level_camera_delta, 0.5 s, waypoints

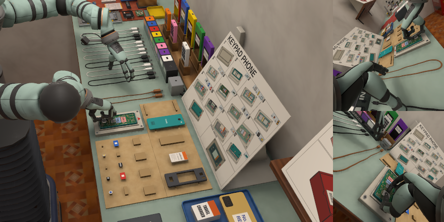R -172 898 940, 4 100 1, 98 -4 19, 4, tips 15 27 90, 16 50 92, 6 37 54. L -138 851 1143, 0 100 0, -76 0 66, 81, tips 13 10 103, 18 -89 104, 3 -90 105. Base. Camera 922, 2 67 74, 100 -4 0

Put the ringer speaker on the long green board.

R501504500500500500496t501504498i501496498m500500501 B500500500
